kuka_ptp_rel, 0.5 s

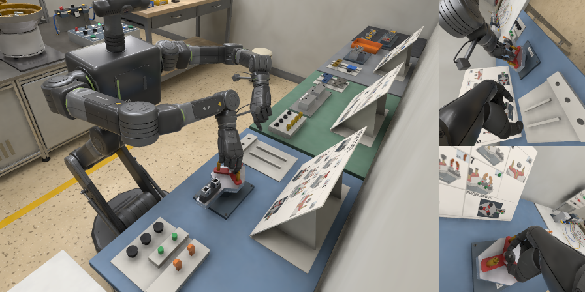R joints 100 1 -98 83 66 -102 120, 513 30 955, 1 0 -100, 76 -65 0, 11, tips 7 29 123, 19 64 126, 7 45 63, -10 43 56, -22 42 51. L joints 74 68 -59 111 92 -61 -43, 490 263 1004, 41 11 -91, -26 97 0, 29, tips 15 -16 125, 15 -77 125, 7 -43 74, -10 -40 66, -22 -39 59. Torso joints 269. Base. Camera 847 -593 1613, -42 66 -63, 81 58 7

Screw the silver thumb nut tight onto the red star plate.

R: PTP_REL {A1 2.44, A2 1.33, A3 1.62, A4 1.34, A5 1.42, A6 -1.36, A7 -2.21}
R: GRIP(19.7)
R: SET_thumb({thumb_x -0.8, thumb_y -11.8, thumb_z 1.2})
R: SET_index({index_x 0.0, index_y 11.5, index_z 1.2})
R: SET_middle({middle_x 0.0, middle_y -0.6, middle_z 3.0})
R: SET_ring({ring_x 0.1, ring_y -0.7, ring_z 1.8})
L: PTP_REL {A1 -0.10, A2 -0.13, A3 -0.09, A4 -0.17, A5 -0.08, A6 0.07, A7 -0.08}
L: GRIP(29.6)
